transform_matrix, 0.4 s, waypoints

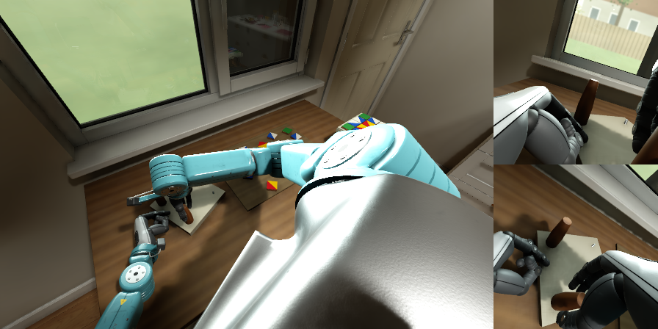R 422 -222 860, -19 20 -96, 68 -68 -28, 36, tips 15 21 124, 22 72 125, 4 72 125. L 501 -198 810, 13 -88 -46, -99 -6 -16, 0, tips 21 -44 80, 19 -40 121, 6 -43 74. Base. Head -57 47. Camera 103 -67 1383, 37 -58 -73, -84 -54 0
right matrix: 0.710 0.677 -0.195 0.422 0.704 -0.682 0.198 -0.222 0.001 -0.278 -0.961 0.860; gripper: 0.036; thumb: 0.015 0.021 0.124; index: 0.022 0.072 0.125; middle: 0.004 0.072 0.125
left matrix: -0.111 -0.986 0.128 0.501 -0.472 -0.061 -0.880 -0.198 0.875 -0.158 -0.458 0.810; gripper: 0.000; thumb: 0.021 -0.044 0.080; index: 0.019 -0.040 0.121; middle: 0.006 -0.043 0.074
base: 0.000 0.000 0.000
head: -1.003 0.813

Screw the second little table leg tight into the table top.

right matrix: -0.013 0.977 -0.214 0.421 1.000 0.013 0.000 -0.222 0.003 -0.214 -0.977 0.856; gripper: 0.035; index: 0.022 0.071 0.125
left matrix: -0.108 -0.986 0.125 0.498 -0.488 -0.057 -0.871 -0.196 0.866 -0.155 -0.475 0.799; thumb: 0.022 -0.045 0.081; index: 0.019 -0.038 0.120
